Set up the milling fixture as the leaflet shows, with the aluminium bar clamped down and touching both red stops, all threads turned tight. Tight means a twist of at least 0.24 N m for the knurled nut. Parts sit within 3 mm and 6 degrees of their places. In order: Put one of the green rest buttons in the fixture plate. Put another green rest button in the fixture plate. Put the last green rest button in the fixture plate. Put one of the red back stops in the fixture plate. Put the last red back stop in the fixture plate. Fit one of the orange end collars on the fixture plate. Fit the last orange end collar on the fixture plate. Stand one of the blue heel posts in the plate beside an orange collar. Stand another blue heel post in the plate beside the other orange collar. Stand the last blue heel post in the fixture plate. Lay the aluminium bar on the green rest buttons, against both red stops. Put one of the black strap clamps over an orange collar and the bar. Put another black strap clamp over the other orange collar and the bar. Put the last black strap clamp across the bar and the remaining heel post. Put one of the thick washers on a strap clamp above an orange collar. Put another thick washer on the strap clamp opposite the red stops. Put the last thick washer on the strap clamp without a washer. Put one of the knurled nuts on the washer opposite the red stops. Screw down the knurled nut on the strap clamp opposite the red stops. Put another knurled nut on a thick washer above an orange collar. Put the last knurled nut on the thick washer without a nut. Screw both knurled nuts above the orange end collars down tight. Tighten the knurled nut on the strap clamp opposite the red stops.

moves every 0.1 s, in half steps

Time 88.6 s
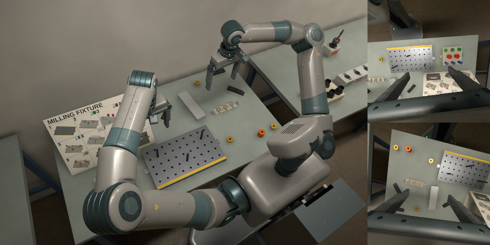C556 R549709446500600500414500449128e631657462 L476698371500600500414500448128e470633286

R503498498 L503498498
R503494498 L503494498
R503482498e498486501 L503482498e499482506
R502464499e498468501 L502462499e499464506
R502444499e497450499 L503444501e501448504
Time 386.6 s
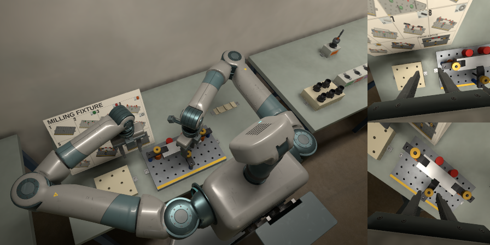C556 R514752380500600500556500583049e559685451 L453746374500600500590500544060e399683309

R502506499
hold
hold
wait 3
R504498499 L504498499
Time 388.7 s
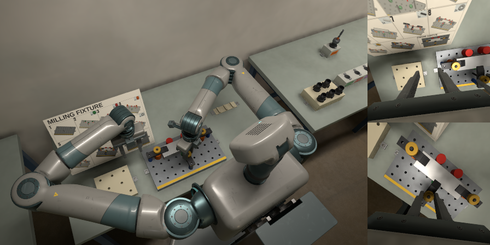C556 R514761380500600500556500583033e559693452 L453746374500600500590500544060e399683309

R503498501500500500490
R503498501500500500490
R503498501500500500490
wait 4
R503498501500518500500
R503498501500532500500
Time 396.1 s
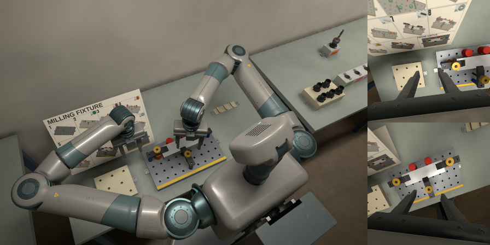C556 R514738380500600500600500496080e560677451 L453746374500600500590500544060e399683309

R504432499e509454496
R503470501e504484499
R503498501
R503508501
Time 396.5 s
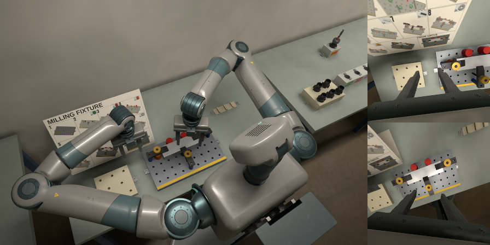C556 R514733380501600500600499496080e561672450 L453746374500600500590500544060e399683309

hold
R503502498
hold
hold
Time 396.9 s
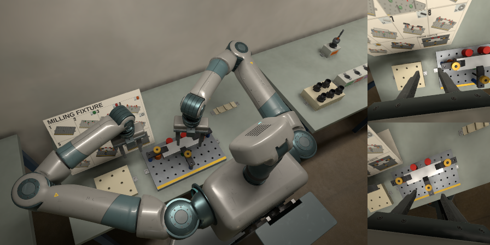C556 R514734380501600500600499496080e560672450 L453746374500600500590500544060e399683309

hold
hold
hold
hold
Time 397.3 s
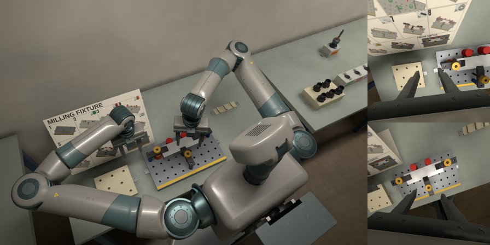C556 R514734380501600500600499496080e560672450 L453746374500600500590500544060e399683309

hold
hold
hold
hold
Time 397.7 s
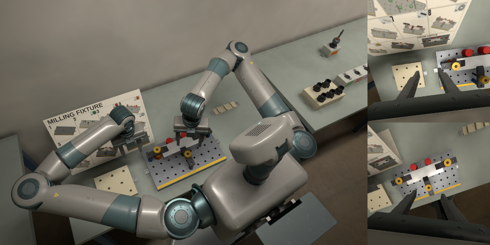C556 R514734380501600500600499496080e560672450 L453746374500600500590500544060e399683309

done
